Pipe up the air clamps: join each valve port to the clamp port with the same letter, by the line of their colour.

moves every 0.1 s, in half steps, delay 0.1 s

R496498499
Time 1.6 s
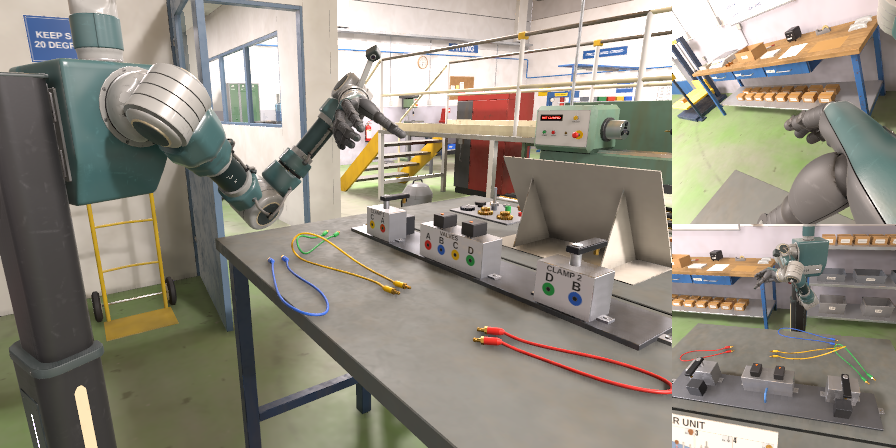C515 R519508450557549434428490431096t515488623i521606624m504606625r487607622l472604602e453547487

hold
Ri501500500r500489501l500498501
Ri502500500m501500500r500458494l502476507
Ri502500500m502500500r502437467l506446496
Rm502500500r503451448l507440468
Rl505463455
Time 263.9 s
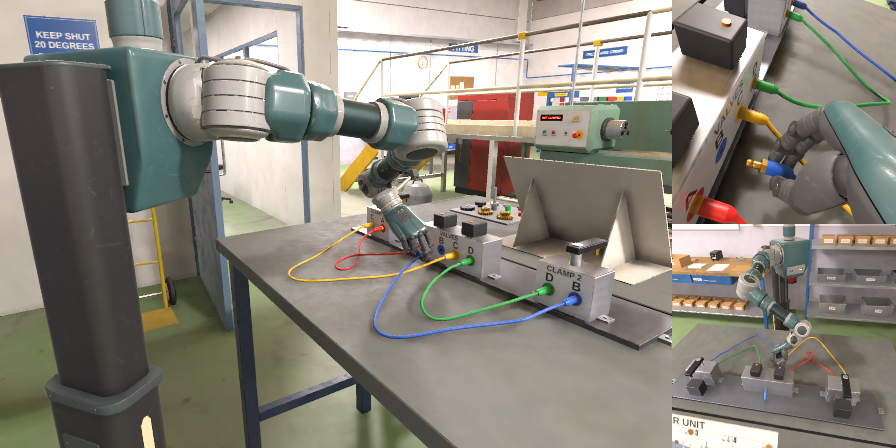C515 R555589512532593518542504409007t512536624i524557625m506559625r490543555l478542551e536508455

R530504511
R521502508
R515498506
R511498505
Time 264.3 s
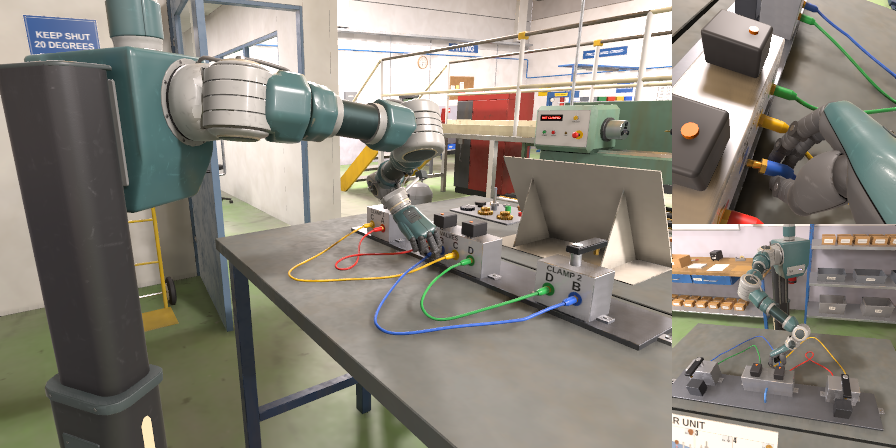C515 R561590514531593518542504409007t512536624i523557625m506559625r490543555l478542551e535509456

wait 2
Rt504518494i498491497
Rt505520493i498489496m499489495
R498498499500502500500t505524490i498487495m499487494
R499496502500506508500
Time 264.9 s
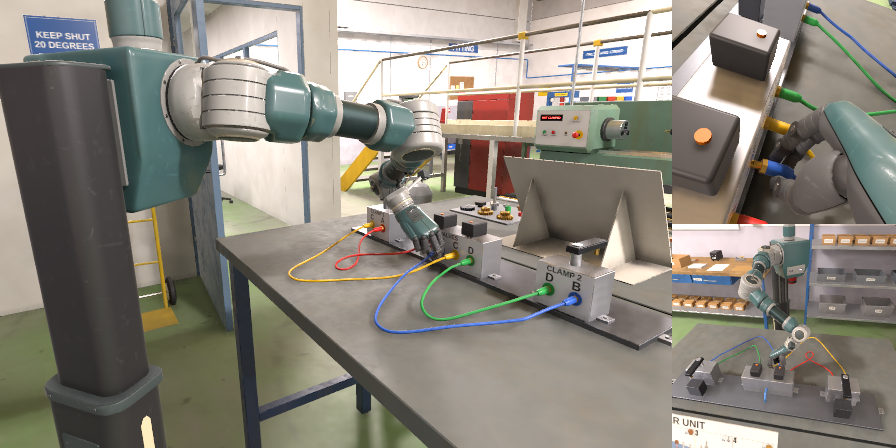C515 R562590515531593518542504409007t512536624i523557625m506559625r490543555l478542551e535509457

R501494504497510518500t506524490
R504492507498512522500
R506490508497512524500
R509490507496510522500
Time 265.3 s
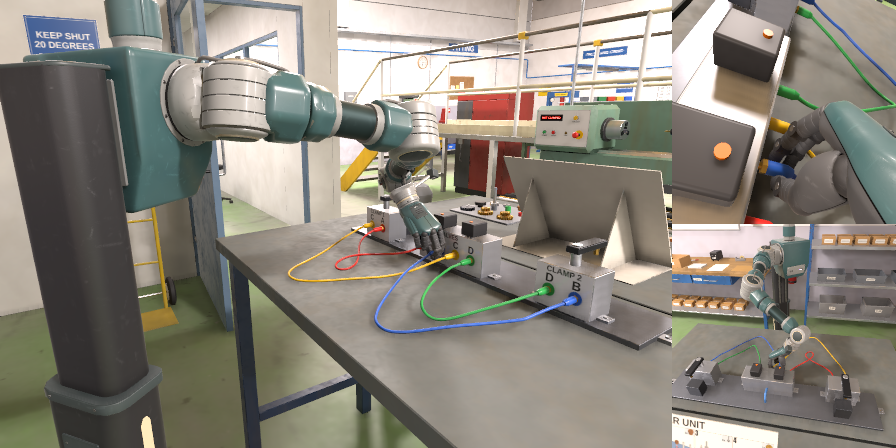C515 R562589515521597515534507406006t512537623i524557625m506559625r490543555l478542551e534509458

R507492506493506519500
R505494505495502511500
R505496504t505518494i498491496m500490495
Rt502506499i499497499m500496499
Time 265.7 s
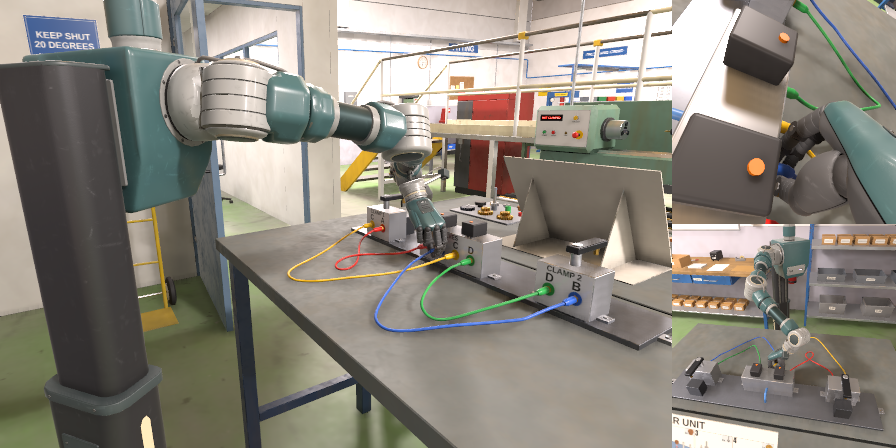C515 R563588516510599510530507405006t511537623i524557625m506559625r490543555l478542551e531510462

R503498503t500499500i500501500m500501500
Rt500499500i500501500
Rt501498500i500502500m500501499
R498496499t501498500i500502500m500501499
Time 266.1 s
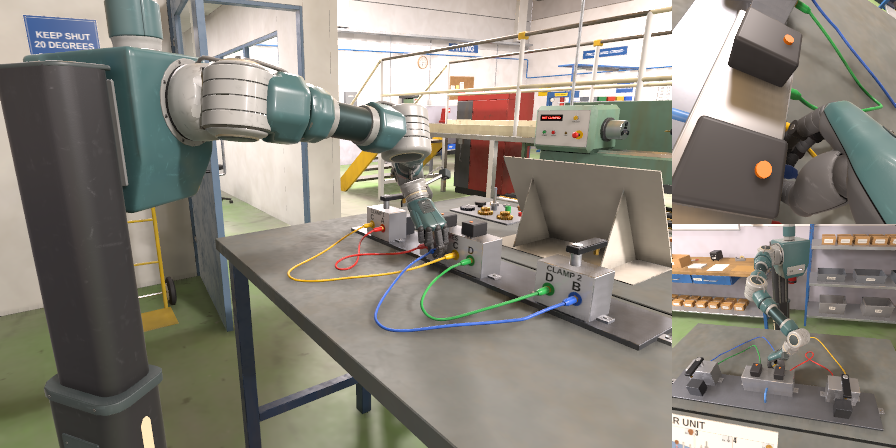C515 R564588517511599510530507405011t510535624i524559625m506562626r490543555l478542551e531510462

Rt501497500i500503500m500502500
R497496497500500500500m500501500
Rt500498500m499502500
R493498496502500494500t502494500i500506500m500505499r500499504l501498503
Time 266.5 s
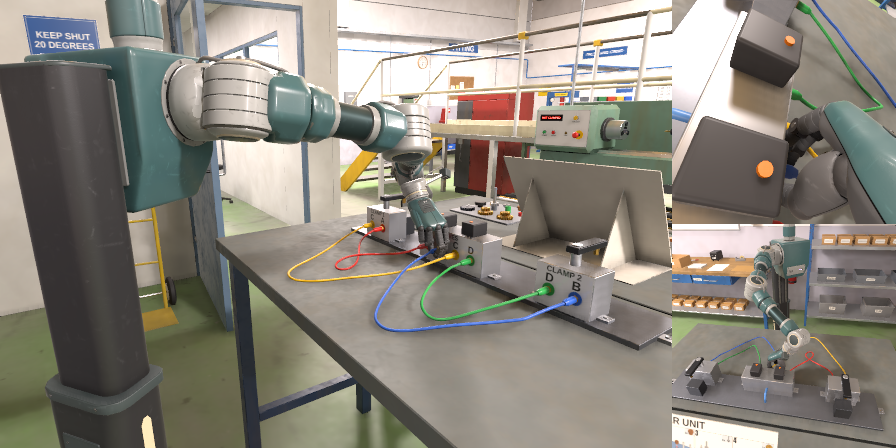C515 R564588517511599511530507405016t511532624i524562625m506564626r490543555l478542551e531510462

R487498494503500488500t503494500l501497505
R484498491505500481500m501503500r500498507
R481500493508500473500r500499503l500499504
R483500493509500469500i500501500r500500502l500500504
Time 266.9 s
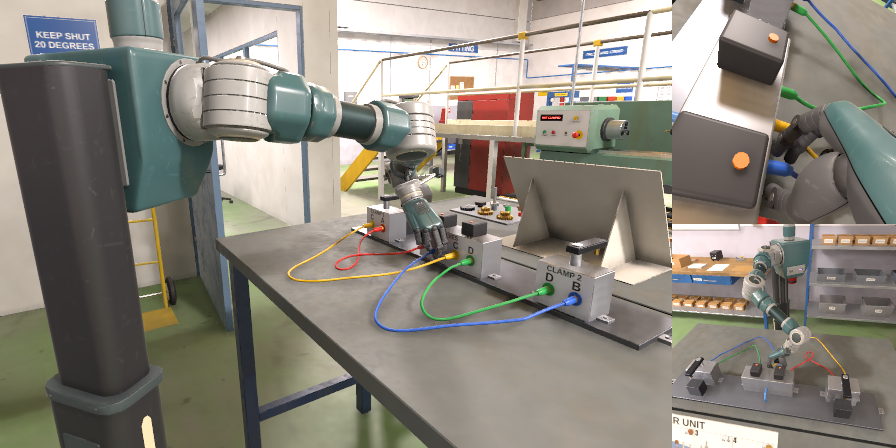C515 R562588516520597513531507405027t514526624i524568625m506569625r490541561l478539555e532509460

R485500494509500467500r500500502
R489500495510500465500t501499501
R489502495508500463500r500500502l501500501
R489502495508500465500r500500502
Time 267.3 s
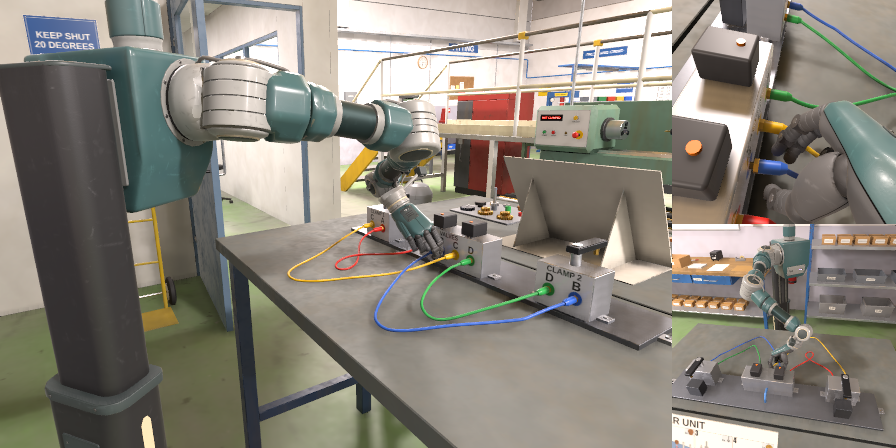C515 R561588515543588520533505406028t515525624i524568625m507569625r490541564l478539559e534509458

R487504494510500465500
R489502495512498466500
R489504495510498465500
R491504495510500463500
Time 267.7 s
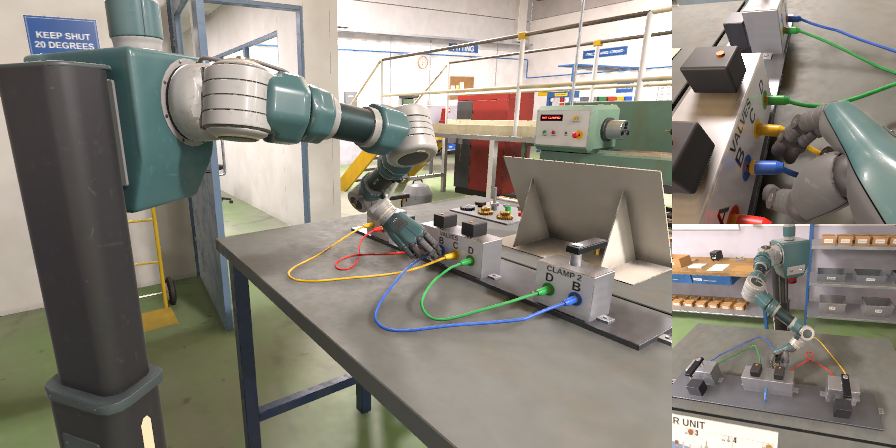C515 R560588515563573526535503406028t515525625i524568625m507569625r490541565l479539559e532511460

R489504495510500463500
R491504495512498466500
R491504495511498468500m499500500
R493506494511498470500
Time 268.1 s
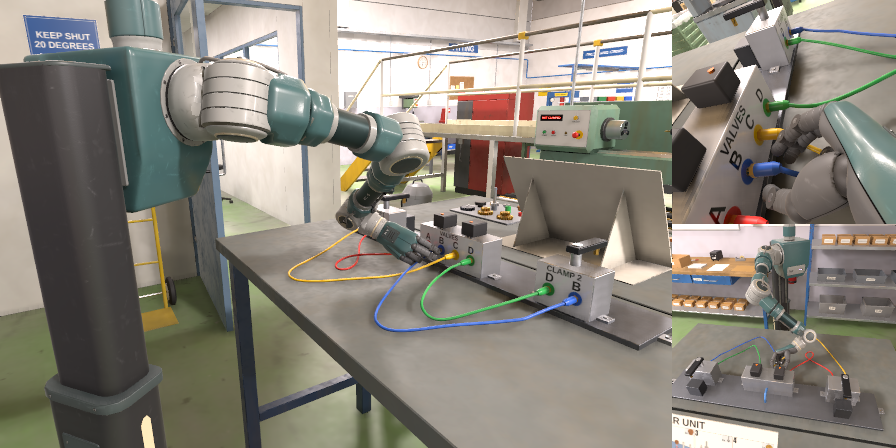C515 R559588515579553532537501407028t515525625i524568625m507568625r490541565l479539559e529515463

R493504496509498476500
R495502496504500485500
hold
hold
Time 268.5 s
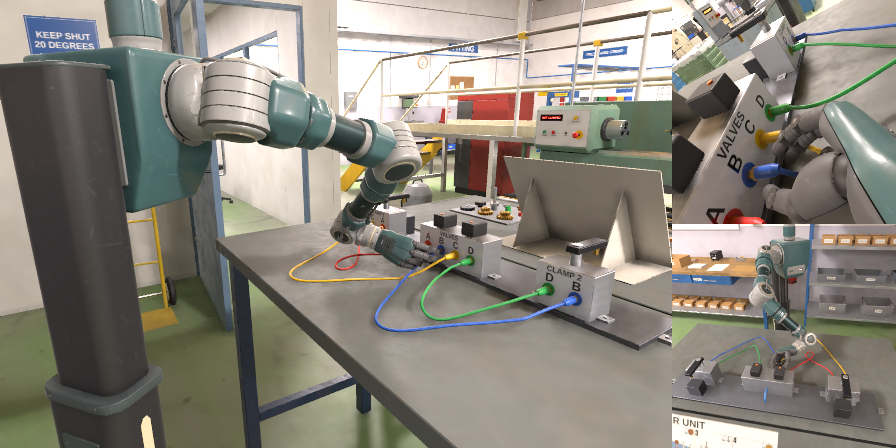C515 R559588514585539535538500407028t515525625i524568625m506568625r490541565l479539559e526519465

R500502494t500504500i500498500m500497500
R500502492t500506500i500496500m500495500
Rt500506500i500496500m500495500
Rt500505500i500496500m500495500
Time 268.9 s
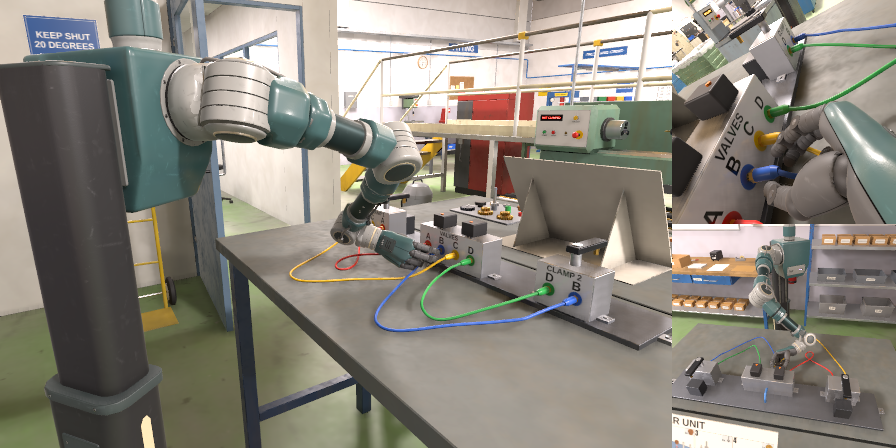C515 R559588514586538535538500407021t515529625i524566625m506565625r490541565l479539559e526519465

Rt500505500i500496500m500495500
Rt500505500i500496500m500495500
Rt500505500i500495500m500495500
Rt500501499i500495500m500495500
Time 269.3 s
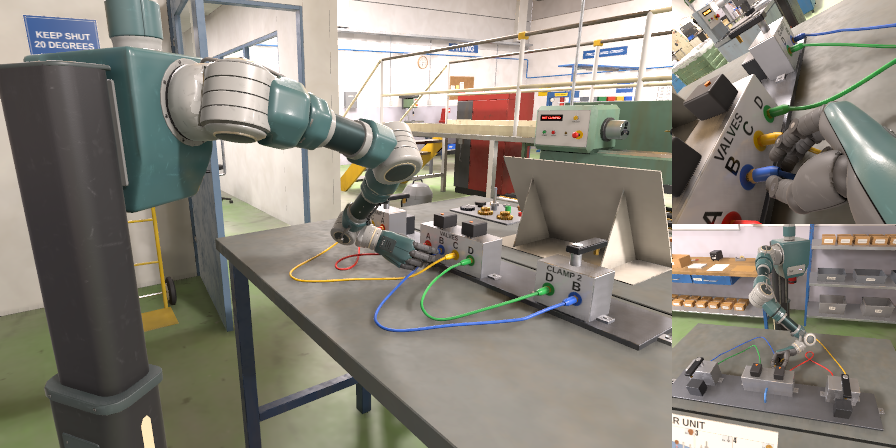C515 R559589514586539534537500407010t515535625i524561625m506559625r490541565l479539559e526519465

Rt500500499i500495500m500495500r500500501
Ri500495500m500495500
R499500498i500495500m500494500
Ri500495500m500499499
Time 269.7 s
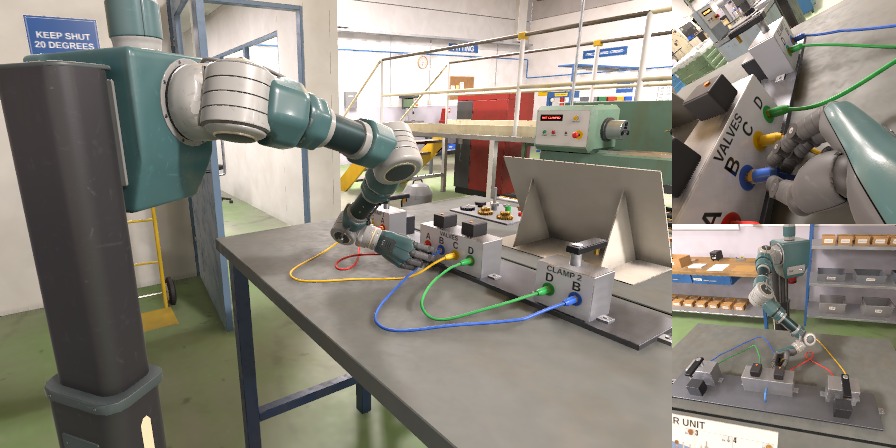C515 R559589513586539534537500407005t515534624i524555626m506554626r490540566l479539559e526519465

Rt500501500i499494500
R498500499t500507499i499497499m500495498
Rt501509498i498496498m500493498r500500498l500500499
Rm499493498
